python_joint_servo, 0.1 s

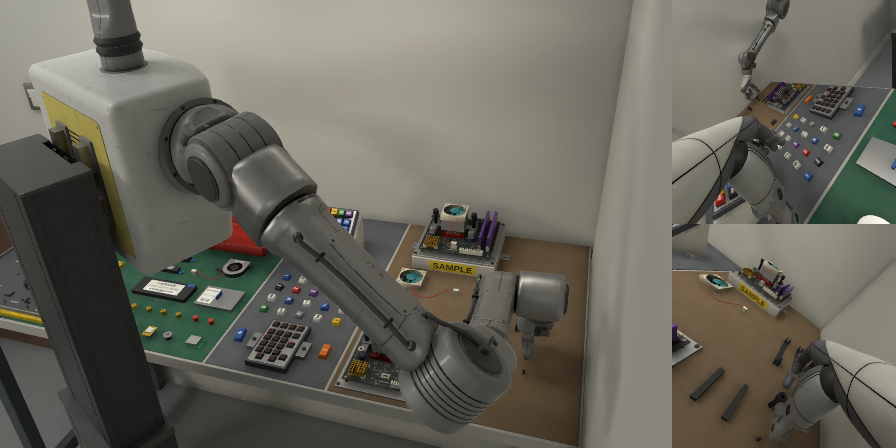R joints 6 59 -32 102 53 -38 2, 546 -414 35, 2 1 -100, 88 47 2, 12, tips 16 30 122, 18 71 124, 7 47 80, -11 44 71. L joints 27 72 -65 139 58 -42 -11, 378 191 133, 0 0 -100, -14 99 0, 104, tips 9 10 133, 25 -112 135, 7 -113 135, -11 -113 131. Torso joints 907. Base. Camera -307 -903 880, 54 67 -51, 75 -66 -7
right.servo_j([0.111, 1.028, -0.555, 1.785, 0.917, -0.660, 0.030])
right.gripper.move(0.012)
right.move_thumb(0.016, 0.030, 0.122)
right.move_index(0.018, 0.071, 0.124)
right.move_middle(0.007, 0.047, 0.080)
right.move_ring(-0.011, 0.044, 0.071)
left.servo_j([0.472, 1.254, -1.130, 2.432, 1.008, -0.728, -0.199])
left.gripper.move(0.104)
left.move_thumb(0.009, 0.010, 0.133)
left.move_index(0.025, -0.112, 0.135)
left.move_middle(0.007, -0.113, 0.135)
left.move_ring(-0.011, -0.113, 0.131)
torso.move(0.907)
base.move(0.000, 0.000, 0.000)

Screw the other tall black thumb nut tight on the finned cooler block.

right.servo_j([0.111, 1.023, -0.557, 1.776, 0.917, -0.653, 0.024])
right.gripper.move(0.009)
right.move_thumb(0.017, 0.034, 0.122)
right.move_index(0.018, 0.068, 0.124)
right.move_ring(-0.011, 0.043, 0.070)
base.move(0.000, 0.000, 0.001)
